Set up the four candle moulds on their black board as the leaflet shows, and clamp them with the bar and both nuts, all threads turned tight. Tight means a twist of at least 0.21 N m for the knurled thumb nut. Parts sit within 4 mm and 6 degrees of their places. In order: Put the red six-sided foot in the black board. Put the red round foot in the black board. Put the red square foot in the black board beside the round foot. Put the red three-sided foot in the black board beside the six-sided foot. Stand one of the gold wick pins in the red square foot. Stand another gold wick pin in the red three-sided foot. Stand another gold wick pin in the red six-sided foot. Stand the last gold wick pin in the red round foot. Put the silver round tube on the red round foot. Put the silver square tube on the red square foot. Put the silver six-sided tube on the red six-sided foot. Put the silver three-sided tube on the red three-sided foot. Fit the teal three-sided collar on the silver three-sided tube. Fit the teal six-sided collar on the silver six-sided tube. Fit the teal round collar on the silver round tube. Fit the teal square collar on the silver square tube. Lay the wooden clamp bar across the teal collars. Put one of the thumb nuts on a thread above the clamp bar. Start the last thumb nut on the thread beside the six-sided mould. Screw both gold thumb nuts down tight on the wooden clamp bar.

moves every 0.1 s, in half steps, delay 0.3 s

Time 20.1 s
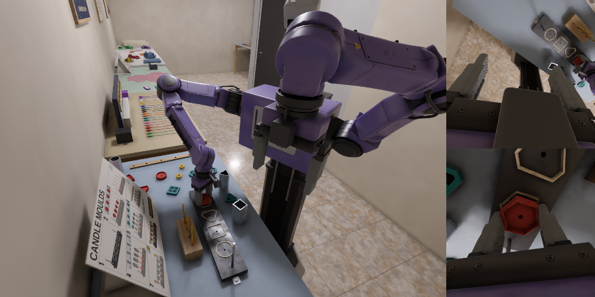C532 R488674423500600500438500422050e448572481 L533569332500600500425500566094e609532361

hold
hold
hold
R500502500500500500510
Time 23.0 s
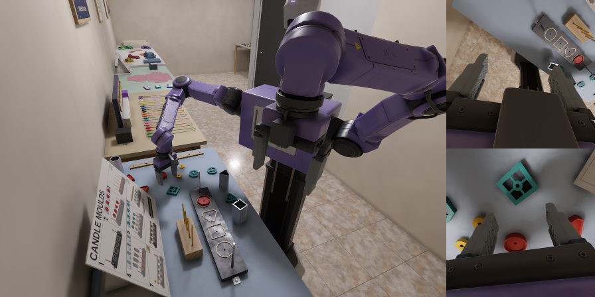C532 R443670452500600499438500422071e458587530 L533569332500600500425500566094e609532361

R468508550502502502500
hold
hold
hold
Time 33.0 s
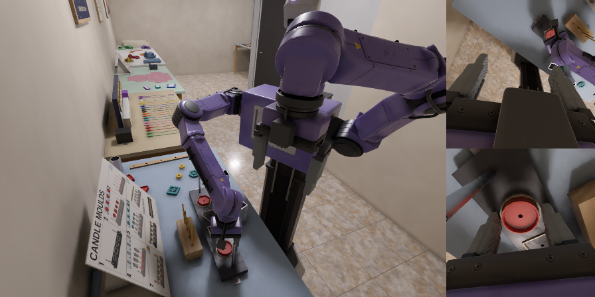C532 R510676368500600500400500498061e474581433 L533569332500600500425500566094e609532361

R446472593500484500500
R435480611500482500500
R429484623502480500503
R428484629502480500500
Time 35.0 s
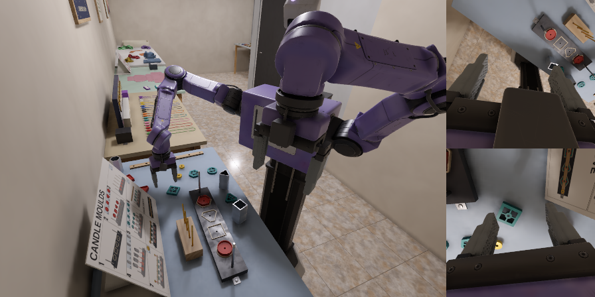C532 R445658432500600499412500453070e451568509 L533569332500600500425500566094e610532361

R373544572502480502500
R373548572500480502500
R375548571500480502500
R377546571500480502500
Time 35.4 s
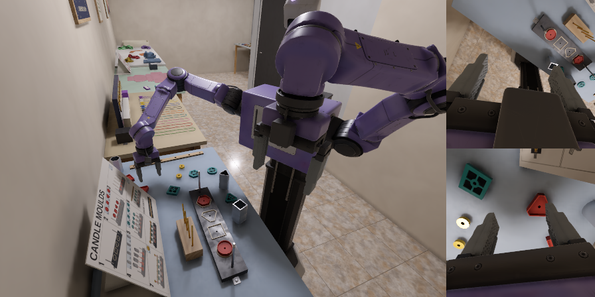C532 R425661443500600500418500443070e452572515 L533569332500600500425500566094e610532361

R382544566500480502500
R400536555500484502500
R422528542500486502500
R452516525
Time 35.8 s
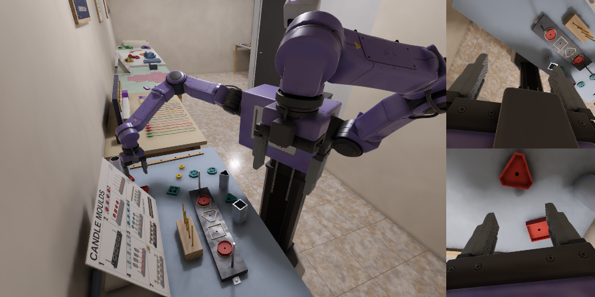C532 R406668454500600500425500434070e451575514 L533569332500600500425500566094e610532361

R476508512
hold
hold
hold
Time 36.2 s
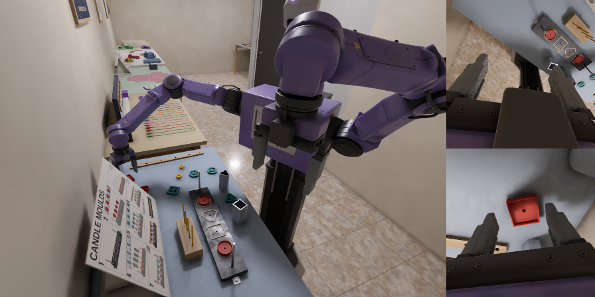C532 R392674462500600500431500428070e449579509 L533569332500600500425500566094e610532361

hold
R498518500
R498532498
R498542498
R498542498
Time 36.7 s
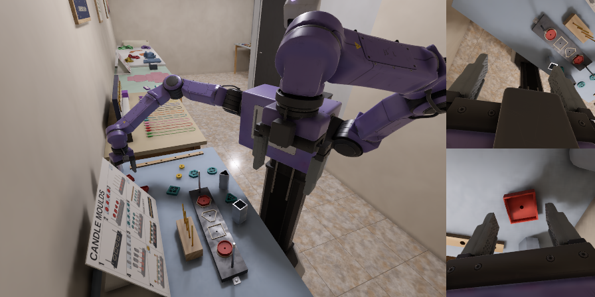C532 R391674462500600500431500428070e449579509 L533569332500600500425500566094e609532361

R500530500
hold
R500506500500500500500
hold
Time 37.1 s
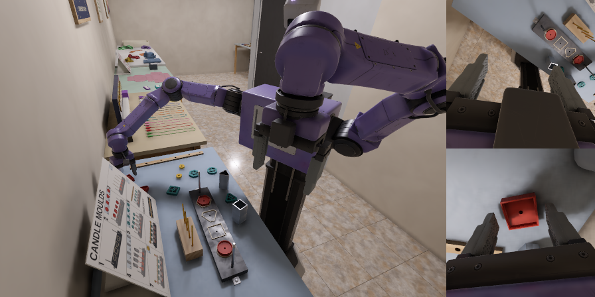C532 R391679462500600500431500428070e448581506 L533569332500600500425500566094e609532361

hold
R500500500500500500474
hold
hold
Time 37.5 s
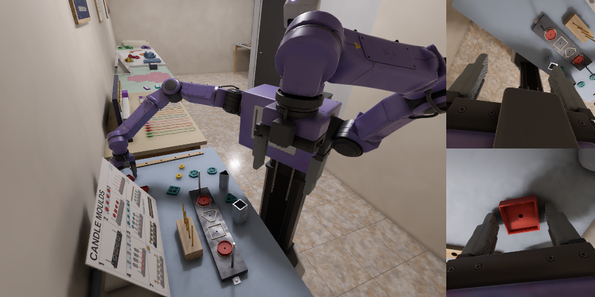C532 R391681462500600500431500428070e448582505 L533569332500600500425500566094e609532361

R502498500500500500494
hold
hold
R500500500
hold
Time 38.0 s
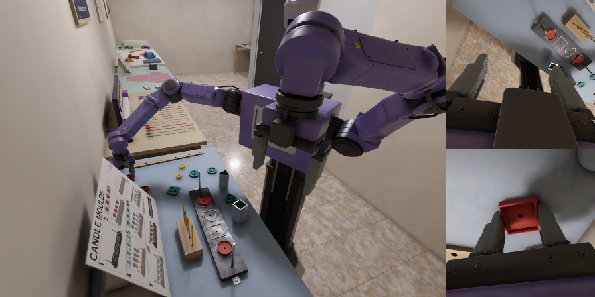C532 R391681462500600500431500428048e448582505 L533569332500600500425500566094e609532361

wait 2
R500478500
R504458497
R517442491500502500500
R535438481500504500500
R567446466500506500500
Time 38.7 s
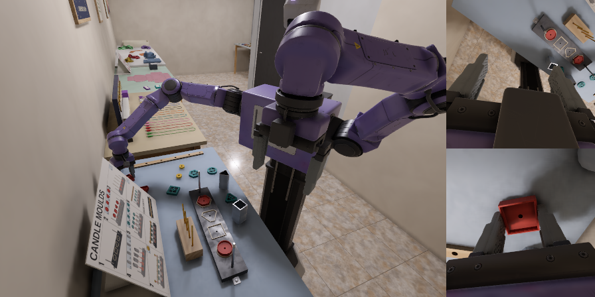C532 R391680462500600500431500428048e448582505 L533569332500600500425500566094e609532361

R593456451500510500500
R613466439502512498500
R624468433500512498500
R630470430500512498500
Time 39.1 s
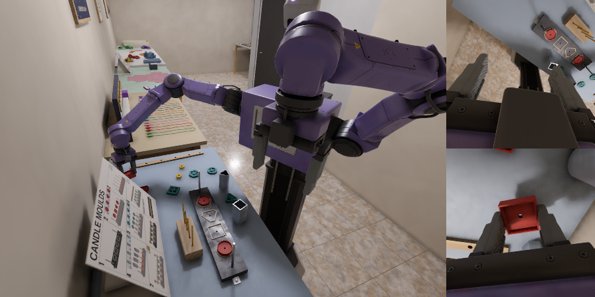C532 R397671459499600500429499429048e450577510 L533569332500600500425500566094e609532361

R632470430500514500500
R632474430500514500500
R634478429500514500500
R634488429500514498500
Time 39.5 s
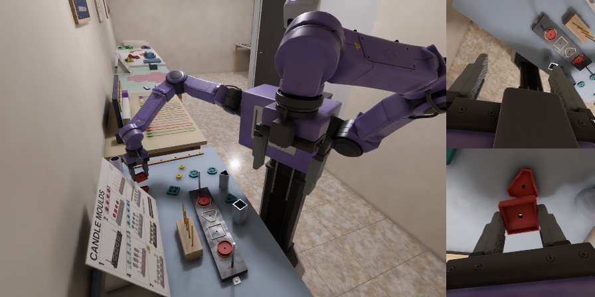C532 R416666448500600500425500434048e451574514 L533569332500600500425500566094e609532361

R634496429500514498500
R634504429500514498500
R634506429498514498500
R636508429498514498500
